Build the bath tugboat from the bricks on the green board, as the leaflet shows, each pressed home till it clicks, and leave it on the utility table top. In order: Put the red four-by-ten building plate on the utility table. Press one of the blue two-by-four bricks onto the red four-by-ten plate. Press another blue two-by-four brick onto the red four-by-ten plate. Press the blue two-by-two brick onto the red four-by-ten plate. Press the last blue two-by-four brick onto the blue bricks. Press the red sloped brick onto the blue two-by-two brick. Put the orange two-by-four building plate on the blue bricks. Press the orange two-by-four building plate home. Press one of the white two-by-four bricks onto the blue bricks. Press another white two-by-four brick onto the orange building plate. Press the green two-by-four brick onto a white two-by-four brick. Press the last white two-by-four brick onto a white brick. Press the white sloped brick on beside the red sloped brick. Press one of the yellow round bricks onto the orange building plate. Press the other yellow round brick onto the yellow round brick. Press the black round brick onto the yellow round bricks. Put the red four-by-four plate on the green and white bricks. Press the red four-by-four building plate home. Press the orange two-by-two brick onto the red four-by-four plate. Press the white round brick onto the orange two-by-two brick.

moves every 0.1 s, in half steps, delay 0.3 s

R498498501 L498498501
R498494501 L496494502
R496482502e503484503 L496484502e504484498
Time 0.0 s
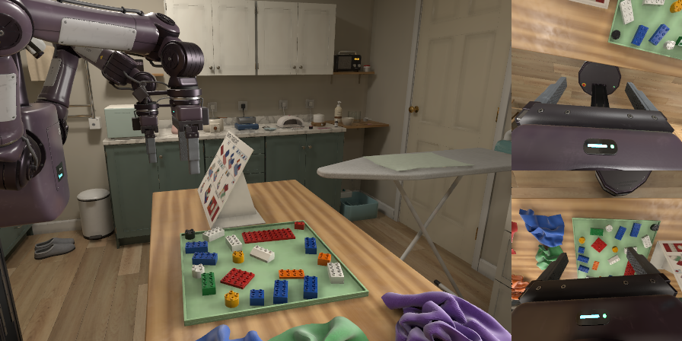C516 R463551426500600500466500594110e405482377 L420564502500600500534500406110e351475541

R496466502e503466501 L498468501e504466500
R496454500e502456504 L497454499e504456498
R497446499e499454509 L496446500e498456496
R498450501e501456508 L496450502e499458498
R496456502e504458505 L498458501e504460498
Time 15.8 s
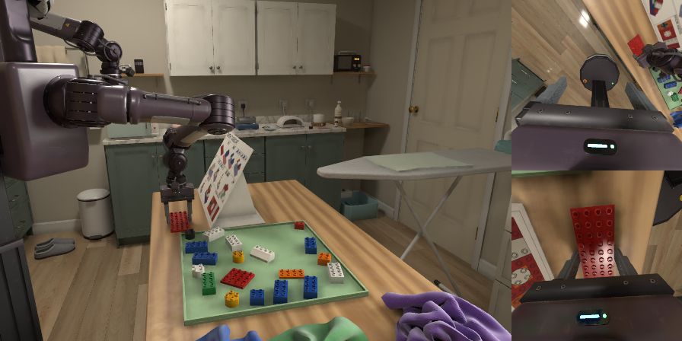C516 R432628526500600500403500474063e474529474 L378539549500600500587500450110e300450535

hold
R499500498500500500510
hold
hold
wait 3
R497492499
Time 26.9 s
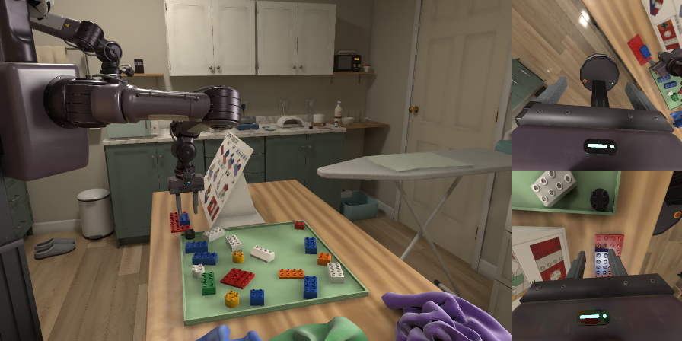C516 R446616511500600501409500459055e479522447 L378539549500600500587500450110e300451534

R585498438499468498500
R591498444500470500500
R594500449500470500500
R596498455499468498500
R598498461499468498500
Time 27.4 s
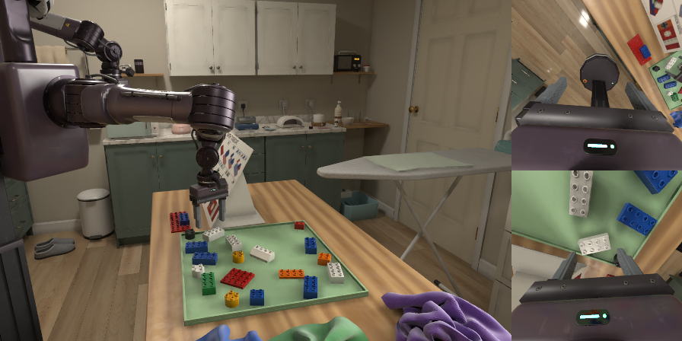C516 R469616492500600501425500433075e475521422 L378539549500600500587500450110e300451535

R601498466499468498500
R600498471499468498500
R602498474499468498500
R603498476499470498500
R604496480500470500500e517498541
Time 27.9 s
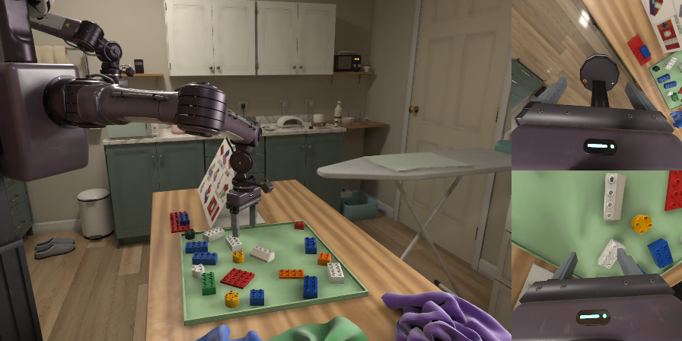C516 R497616481500600500448500414075e473521417 L378539549500600500587500450110e300451535

R601496483500468500500e519496555
R599496488501470497500e521498565
R589500490501474497500
R564510492499478498500
R539516494499484498500
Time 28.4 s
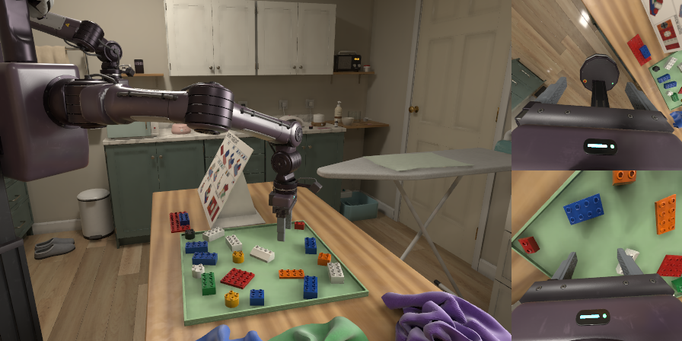C516 R525616475499600500476500403075e477520429 L378539549500600500587500450110e300451534

R518510497
R503502497499498498500
hold
hold
R496514500
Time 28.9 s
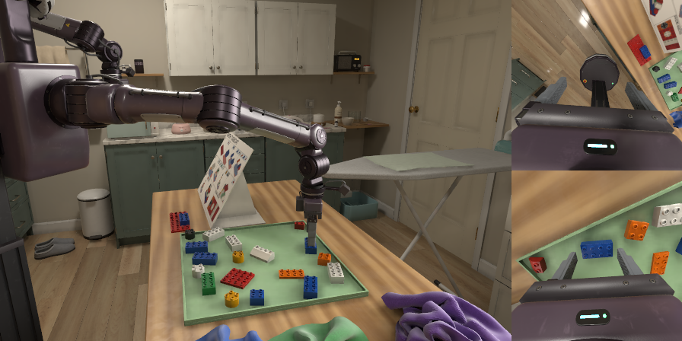C516 R539619474500600500490500401075e479522439 L378539549500600500587500450110e300451534

R496530500
R496528500
R497516499
R497506499
hold
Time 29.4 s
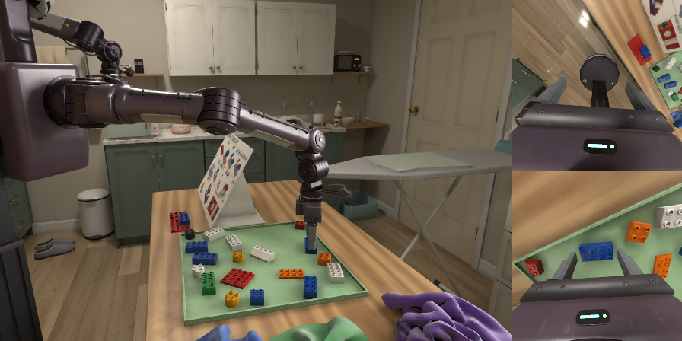C516 R539624474500600500490500400075e479524441 L378539549500600500587500450110e300451534

hold
R496498500500500500480
hold
hold
R497496499
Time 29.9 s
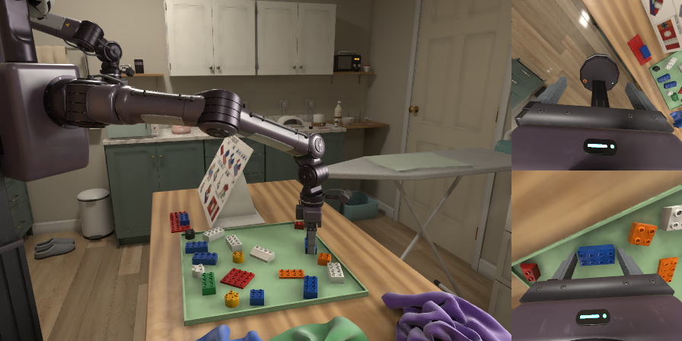C516 R539625474500600500490500401075e479525441 L378539549500600500587500450110e300451534

hold
hold
R497492499
R497468499
R491444499
R462446503500498500500
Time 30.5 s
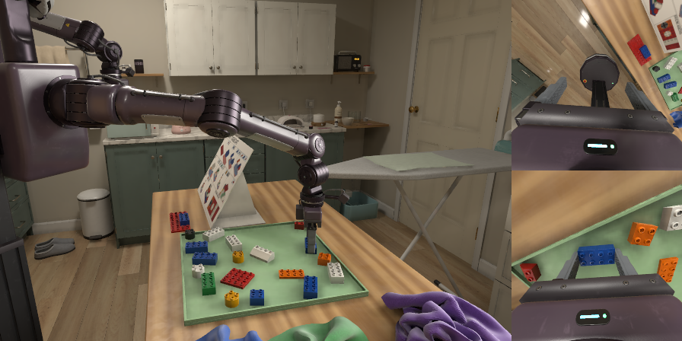C516 R539625474500600500490500401063e479524441 L378539549500600500587500450110e300451534

R432464503500494500500
R409482506500492500500
R401494512500492500500
R399498517500490500500
R397498518501490502500
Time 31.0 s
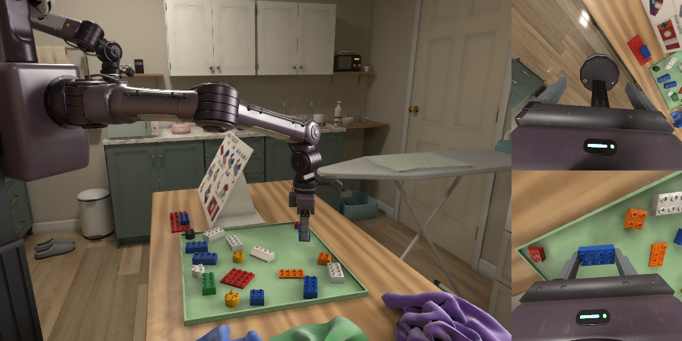C516 R529615475501600500493500400063e476520426 L378539549500600500587500450110e300451534

R396498522501492502500
R397498524501492502500
R399498528501492502500
R400498531500492500500
R402498535500490500500
